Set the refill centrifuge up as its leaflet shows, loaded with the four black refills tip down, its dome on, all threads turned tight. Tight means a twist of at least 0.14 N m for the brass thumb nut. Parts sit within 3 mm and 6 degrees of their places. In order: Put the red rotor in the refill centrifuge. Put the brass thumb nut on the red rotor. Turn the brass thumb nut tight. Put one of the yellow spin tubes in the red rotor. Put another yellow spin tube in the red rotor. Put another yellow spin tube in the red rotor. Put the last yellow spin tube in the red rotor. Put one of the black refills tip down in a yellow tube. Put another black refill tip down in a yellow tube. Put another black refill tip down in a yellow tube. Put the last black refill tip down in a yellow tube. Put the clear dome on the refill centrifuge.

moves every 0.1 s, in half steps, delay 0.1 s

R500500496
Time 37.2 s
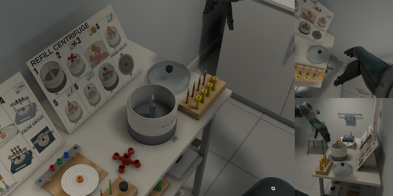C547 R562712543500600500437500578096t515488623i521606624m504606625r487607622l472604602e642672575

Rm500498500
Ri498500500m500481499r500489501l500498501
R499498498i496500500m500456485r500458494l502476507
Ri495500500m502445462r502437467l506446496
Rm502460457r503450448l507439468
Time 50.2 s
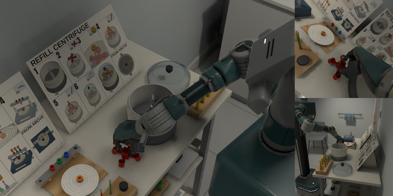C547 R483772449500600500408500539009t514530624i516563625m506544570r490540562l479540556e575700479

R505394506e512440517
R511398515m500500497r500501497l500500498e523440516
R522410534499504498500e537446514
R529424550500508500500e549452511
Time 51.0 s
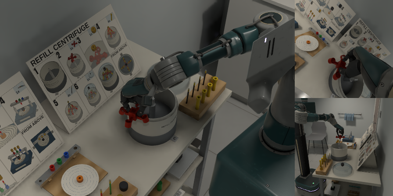C547 R491739463500600500412500547009t515530624i516563625m507545563r490541557l478541552e589681484

R547494580500516500500e564492495
R546498578500516500500e558496493
R541500571502514499500e549498493
R535504557502512499500e539500493
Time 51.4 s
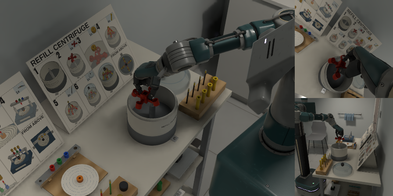C547 R500737480500600499418500557009t515530624i516563625m507545563r490542556l478542551e601679484

R522506534502508499500e523496496
R511502515
hold
R499498498
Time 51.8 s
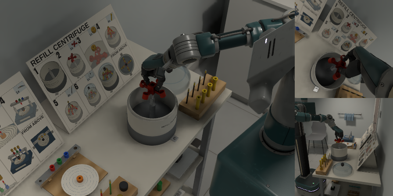C547 R505738489500600500421500562009t515530624i516563625m507545563r490542556l478542551e606678483

hold
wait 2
R500500496
R502504495499500503500
R502508495
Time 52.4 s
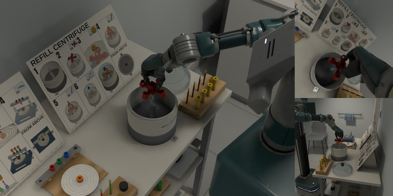C547 R505739489500600500421500562009t515530624i516563625m507545563r490542556l478542551e606678483

R502510495499502503500
R502510495
R500510496501500502500
R500510496501500502500
